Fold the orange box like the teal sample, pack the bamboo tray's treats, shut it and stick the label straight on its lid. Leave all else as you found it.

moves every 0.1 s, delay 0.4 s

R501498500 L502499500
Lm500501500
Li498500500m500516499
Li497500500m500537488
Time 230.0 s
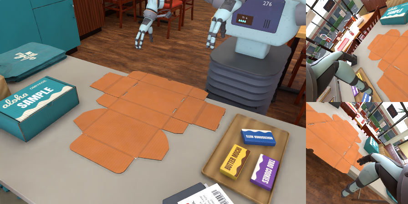C537 R492609512500600500441500419080t513490603i518589604m503590605e524549601 L549566418500600500559500581081t513510603i518411604m503410605e624533395

Li496500500m501547468
Li497500500m502537463
Li498500500m501517472
hold
Lm500502494
Lm500500496
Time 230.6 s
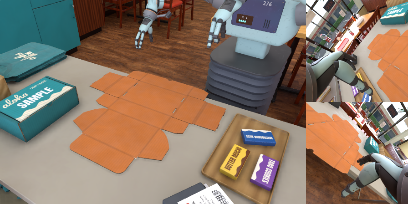C537 R491609512500600500441500419080t513490603i518589604m503590605e524549601 L549566418500600500559500581065t513510603i514411604m504454585e624534395

Rm500499500
Ri498500500m500484499
Ri496500500m500463488
Ri496500500m501452468
Ri497500500m502463463
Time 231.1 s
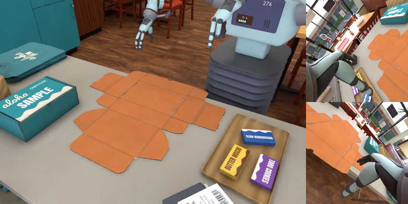C537 R491609512500600500441500419080t513490603i518589604m503590605e524549601 L549566418500600500559500581061t513511603i513411604m505464563e624534395

Rm501483472
Rm501496487
Rm500498494
Rm500500496
Rm500500497 B500497501
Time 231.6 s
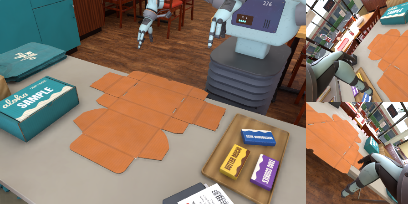C537 R491609512500600500441500419061t513490603i514589604m505538573e524549601 L549566418500600500559500581061t513511603i513411604m505463563e624534395

B499488503
B498476506
L497498504 B497465509
B496455511
B495447513
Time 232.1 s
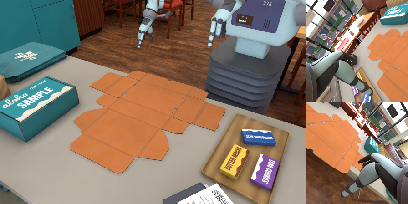C537 R491608512500600500441500419060t513489603i513589604m505537563e523549601 L549566418500600500559500581061t513511603i513411604m505463563e624534396

B495442514
B496438515
B496437516
R501499500 B495438516
B495442515
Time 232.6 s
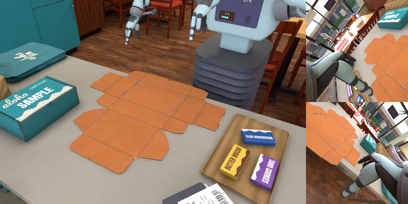C537 R473609522500600500445500417060t513489603i513589604m505537563e504549611 L534566431500600500556500583061t513511603i513411604m505463563e612533410

B496447513
B496455511
B497464509
B498476506
B499487503
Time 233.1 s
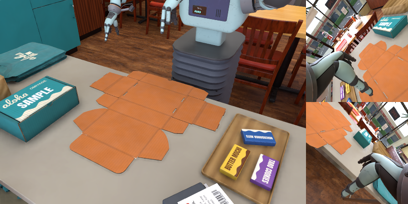C537 R446609536500600500450500414060t513489603i513589604m505537563e472549626 L512566448500600500550500586061t513511603i513411604m505463563e592534431

hold
hold
hold
hold
hold
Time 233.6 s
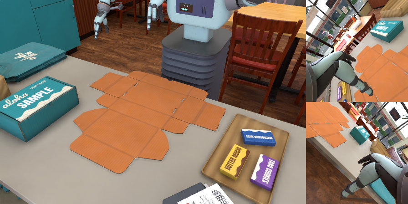C537 R434609541500600500452500412060t513489603i513589604m505537563e455549632 L503566455500600500548500588061t513511603i513411604m505463563e582534441

hold
hold
hold
hold
Re501512502
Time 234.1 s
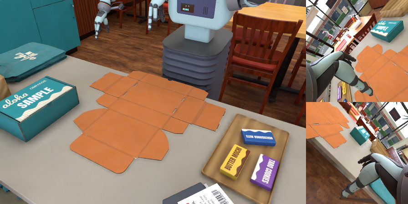C537 R435609540500600500452500412060t513489603i513589604m505537563e456549633 L503566454500600500548500588061t513511603i513411604m505463563e581533441

Re503524504
Re504529504
Re503527501
Re502518501
hold
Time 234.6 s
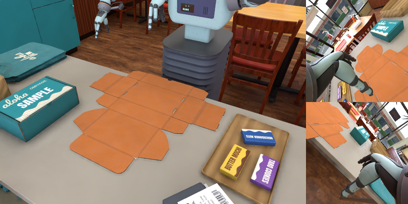C537 R435609540500600500452500412060t513489603i513589604m505537563e456551633 L503566454500600500548500588061t513511603i513411604m505463563e581534441

hold
hold
hold
R503499490499495501500t500505501i500495501 L501505497498506500500t500495501i500505501
R506500477498488502500t500509500i499490499 L501513492497514499500t500491500i499510498
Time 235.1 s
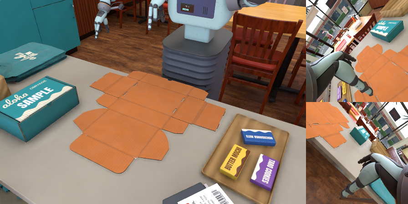C537 R435609540500600500452500412060t513489603i513589604m505537563e458562634 L503566454500600500548500588061t513511603i513411604m505463563e581534441

R509501464498481504500t500512496i500488494 L502522487496521499500t500488495i500511495
R512501454497476505500t500513489i500487487 L502529483494527499500t500487489i500512488
R513501450496474505500t500512487i500489488 L502531481494529499500t500488487i500511488
R513501450496474505500t500510490i500492492 L502531482494529499500t500490491i500509492
R512501454496476505500t500503499i500498500e471482453 L502529483493528499500t500494498i500505499m500500499
R509500458496478505500t499498500i500499500e479513462 L503527484493527499500t500501499i500500499e510521502
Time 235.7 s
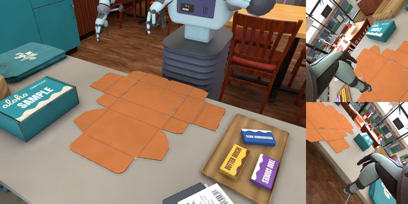C537 R437610531497600498468497405046t513498604i513578603m505537563e450561627 L503572451501600496564502576047t513502603i513422603m505463563e584545439

R509500457496476504500t500502499i500499500e484542463 L503528485494527498500t500498499i500501500e516531505
R512501453496474504500t500509497i501493497m500500499 L502529484494529499500i500501499
R514502450496474505500t500500498i500499499 L502531482493530499500m500500501
R513501449496474505500t500501499m501500500 L503531481493530499500
R513501450496474505500m500500501 L502531482493530499500
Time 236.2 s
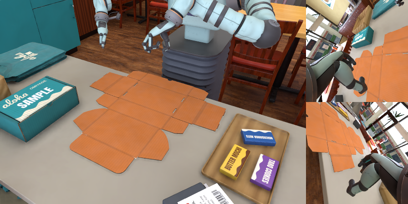C537 R443611502490599488518490402030t513509593i513567593m505537563e433561600 L504590439499599483596506527029t513489592i513433592m505463562e597572438

R512501451496474505500 L501529482493529499500
R511502452496473506500 L499531482494523499500
R510504453496473506500 L497533482496515499500
R506511457496479504500 L495533482498507499500
R502519463497487503500 L493532484499502500500
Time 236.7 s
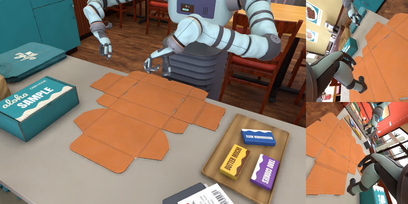C537 R450613474491597477564488424025t513513591i513565591m505536562e431580569 L504609429489596475595503470026t513487591i513434592m505463563e600582442

R497525472498494502500 L494527488
R493528481 L495520491
R493525488 L497511495499500500500
R494520492
R496512496500501501500
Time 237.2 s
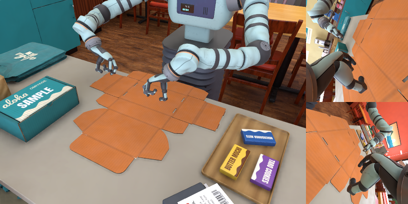C537 R453619451495595469588490454025t513513590i513566591m505537563e437585546 L501626420485595474588501452026t513487591i513434592m505463563e594588445

hold
R500499501
hold
hold
hold
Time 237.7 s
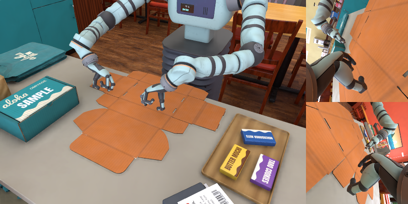C537 R450632444495595468589490456025t513513590i513566591m505537563e443590537 L500632417485595473588500452026t513487591i513434592m505463563e591590447

R501498501
R501497501 L501497501
R501496502
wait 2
R501501500 L501500501
R498515500 L498513501
R496527500 L496526501
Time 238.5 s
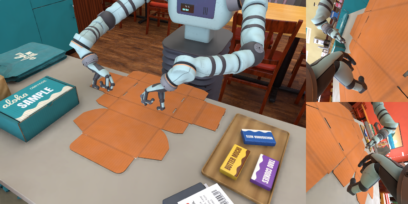C537 R450631444494595468589490455025t513513590i513566591m505537563e443590537 L500631417485595473588500452026t513487591i513434592m505463563e591590446

R498522500 L497522501
R500511500 L499511501
R501506501 L501506501
R501505501 L502505501
R501503501 L502503501
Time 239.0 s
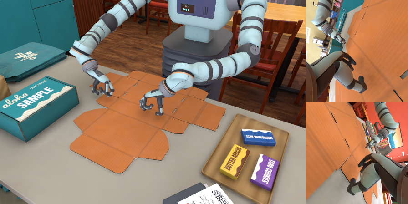C537 R449640444495595468589490455025t513513590i513566591m505537563e446592536 L498639417485595473588500452026t513487591i513434592m505463563e589592448

Lt501500500
Rt502499500
Rt503499501
R501502500
R502501500t504498501 L501503500
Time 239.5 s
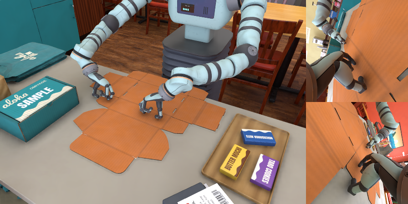C537 R449642444494595468589491455024t512514590i513566591m505537563e447594535 L498642417485595473588501452025t512487591i513434591m505463563e588593450

R503499499i500500501 L501504500t502500500i500500501
R503499499
R503500499
R504500498
R505500498 Li500500502
hold
R503500499499499498500t501501500
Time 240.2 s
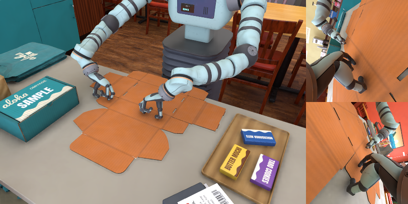C537 R449642443494595468589491455026t514513590i513566592m505537563e447593535 L498642417485595473588501452025t513487590i513434591m505463563e587593450

R503497500496498494500t501502500
R502495500494496489500
R502492501493495487500t501503500
R503489500493496489500
R505486499496497493500t500504499
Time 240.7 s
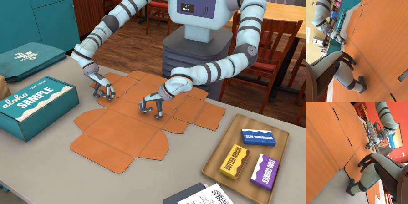C537 R450642443496594467589488456027t514511591i513566592m505537563e448594535 L498642417485595473588501452025t513487590i513435591m505463563e587593450

R507483498498499496500t500505498 Lt502500501
R510480495500500500500t499506498 Li499497503
R514478493502501503500t500506498
R519479490502501504500t500506498
R523482487503501504500t499502500i500498500 Li499495502
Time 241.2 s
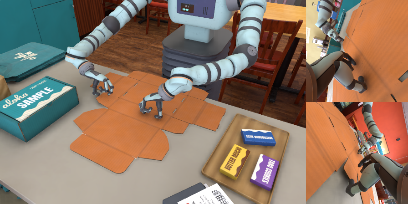C537 R451636443515590459588469464028t515510592i513566592m505537563e449595534 L498642417485595473588501452025t513487590i513436591m505463563e587594450

R527488485503502504500t500504500i501495499m500500499
R528497484502502503500m500500498 Li499494502
R526501484501501502500t501504500i501496499m500500497 Li499494502
R524504487501500502500t501504500i500496499 Li499494502
R522508488499500500500t501504499i500496499m500500498 Lt501502501i499494502
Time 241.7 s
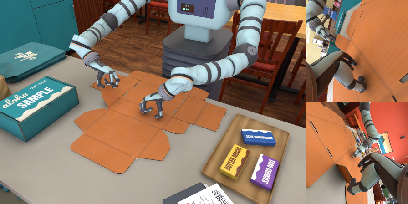C537 R458626439508592462589476461024t512514590i513565592m505537563e446591534 L498642417485595473588501452024t514487591i513437591m505463563e587593450

R520512489498499497500t501505499i501496499m500500498 Li499493502
R518515491498498496500t500503500i500498500
R515516492498499496500t500503500i500498500 Li499493502
R511516494t501503500i500498500m500500501 Li499493502
R508515496t501503500i500497500m500500501
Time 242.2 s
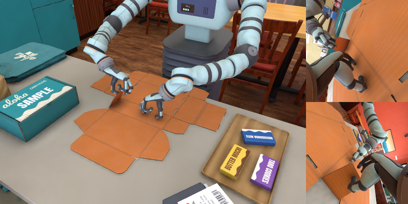C537 R472629431505593463589479460016t513519590i514558590m505537559e452592527 L498642417485595473588501452024t514486590i513436591m505463563e588594450

R505512498t501504499i501496499 Lt500503501
R502507500t500499501i499502501m500500503
R501503500m500500502
R500500501t500497502m500500502
R496490503500500501500t501497503i500501501m500500501 L501505500
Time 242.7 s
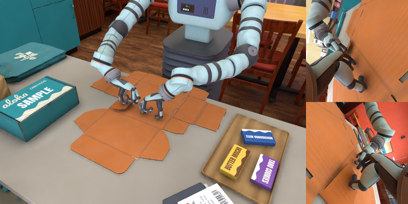C537 R479638428510592461589474462010t514523590i515554590m505537559e459596523 L498642417485595473588501452025t514486590i513434591m505463563e587593450

R490478506501500502500t501497502m500500501 L501503500
R483474509502501503500t501498501e481486508 L501497500t500501500i500498501
R479475512503502505500t500495501i499503500 L503490499t500497500i500504500m501500499
R482469511504503507500t499493500i499507500 L515488493500500501500t500492498i501510497m501500497
R490464508505503509500t500499499i500502500 L530490486t501486497i503515495
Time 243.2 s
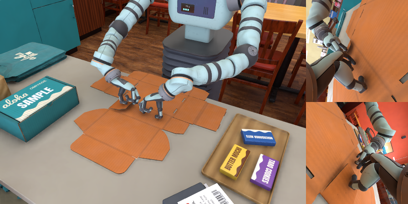C537 R477634429508592461589476461012t514522591i514557592m505536562e457596524 L498642417485595473588501452026t513487591i513433591m505463563e588593450

R509478497505503510500t499496499i499506500 L539493481502501503500t500502500i500499500m500500501
R524501487506503510500t499497499 L543494478503502504500i499494502
R523522487505503507500 L544495476503502505500
R515535492502502504500 L541497477502502505500
R507538498t500499500 L527503486
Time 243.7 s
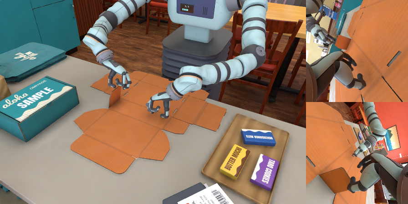C537 R469621433495594467589490456019t514517591i514561592m505536562e448587528 L506638412484595473588502452013t514478589i515443589m506463560e594593448

R502535502 L513507494501500500500t500501500
R500528503 L505505499
R500519502
R500509501
hold
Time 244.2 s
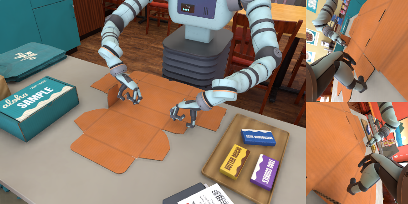C537 R477636428485595473588500452024t513514590i513565592m505536562e455589521 L526638402476594478586510450025t513486590i513435591m505463563e608594447

hold
Ri500501501
hold
L500499500
Rt501499501i500501502
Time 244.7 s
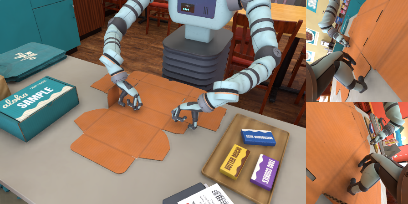C537 R477642428485595472588500452024t513514590i513565591m505536562e458592521 L527639402476595478586510450025t513487590i513435591m505463563e608594448

L499500499
hold
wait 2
Rt501499501 L500504500
Ri499502503 L500509500
L499506500
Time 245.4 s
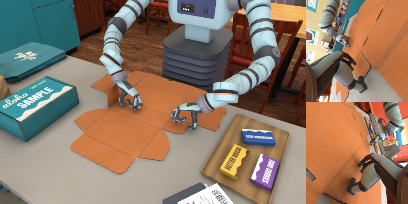C537 R477642428485595472588500452024t513514590i513565591m505536562e458592521 L527639401476595478586510450025t513487590i513435591m505463563e607594447

L499501501
L497500502
L496499502
Ri499503502
L499499501500501502500
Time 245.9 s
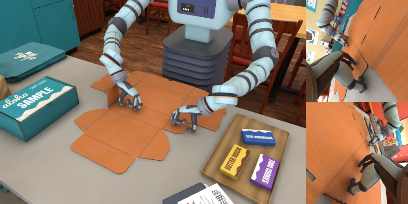C537 R477642428485595472588499452024t513513590i513565591m505536562e458592521 L526642401476595478586510450025t513487590i513435591m505463563e606595448

Rt502499501 L500497501503502506500
Ri500504503 L500494501506504510500
Ri499504503 L500491501507505512500
L500489501506504512500
Ri499505503 L498486502504502508500
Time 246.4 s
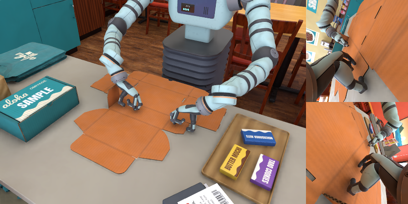C537 R477642428486595472588499452025t513513590i513565591m505536562e458593521 L526642402472594480585514449026t513487591i513435591m505463563e606595448

L496483503502501503500t500498500
L492481505500500499500
L487479507498499497500
Ri499506503 L482479510497499496500t500497499
L477482512497498495500t499498499i500502500
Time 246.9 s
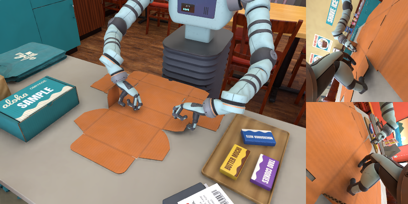C537 R477642428486595472588499452025t513513590i513564591m505536562e458593521 L525636403456589490578532446027t513488591i513435591m505463563e605596449

L474489514498498495500t500494499i501504499m500500499
Ri499507503 L472496515499499496500i500505499m500500498
L471506515499499497500t501494500i501504499m500500497
L472513514t502496500i501504499m500500497
L476519512501501501500t502498501i500505499
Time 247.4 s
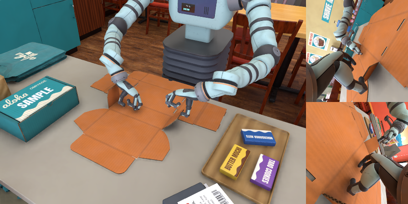C537 R477642428485595472588499452025t513513591i513564591m505536562e458592521 L518625406463592485582524447026t513488590i513436591m505463563e605593447

L479516511502501504500t502497500i501505499m500500498
L483514510502501504500t501499500i500502500
L486515509502501504500t501498500i500502500
L489516507t500498500m500500501
L492516505t500497500i500503500
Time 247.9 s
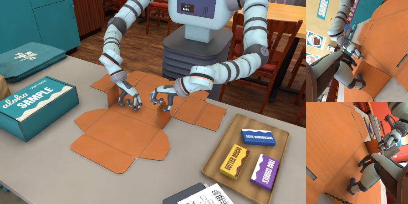C537 R477642428486595472588499452025t514513590i513566591m505536562e458593521 L504629414466593485582522447014t513479589i514443590m505463559e596593447

L495513503t500501502i499498502m500500504
L498508501
L500503500
L501500500t500503501i500499500
L505490497499500499500t501503502
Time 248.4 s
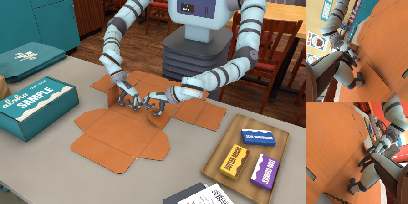C537 R477642428486595472588499452025t514513590i513566591m505536562e458593521 L497638417462591487581526447009t514476589i515446590m505463559e589597452

L511479494t501503502
L517475490498499497500
Rt500499501 L522475487497498495500t500504500i500498500
L525468486497498494500t500502499e521479484
L524463486497498493500
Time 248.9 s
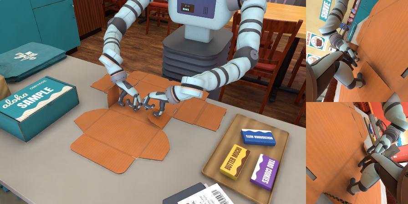C537 R477642428486595472588499452025t514513590i513566591m505536562e458593521 L499636417463592486581525447013t514478591i514443591m505463562e589597452

L515475492
L504492497500499499500t499499500
L500499499
Rt500498501
hold
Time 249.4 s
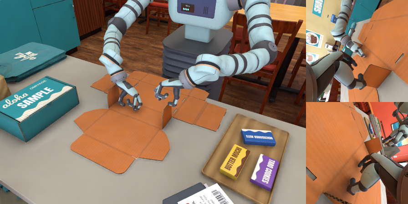C537 R477642428486595472588499452025t513513590i513566591m505536562e458592521 L511619410472594480585514449016t515481591i514441591m505463562e601588444

hold
R500497501 L508500508501500498500t500503500i499497500
R501490503 L518500517503500497500t500507500i499493500
R509490514503500499500t500500501i500504501 L529499525506500496500i499494500
R518492529505500497500t500501499i501497498 L538498533507500495500
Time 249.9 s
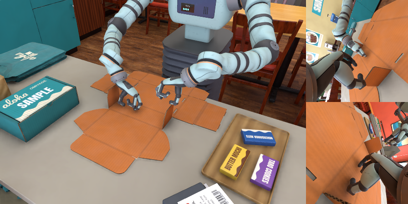C537 R477642428486595472588499452025t513513590i513565591m505536562e458592521 L511619410473594480585514449016t514480591i514441591m505463562e602587444

R523494541506500497500i501495498 L541500538508501495500
R526495546508500496500t500501499 L540503537508501494500
R527497548509500495500 L539509535508500494500
R527497548509500494500i500499499 L538515534508500495500t499500500
R527497548509499494500 L536518532507500496500
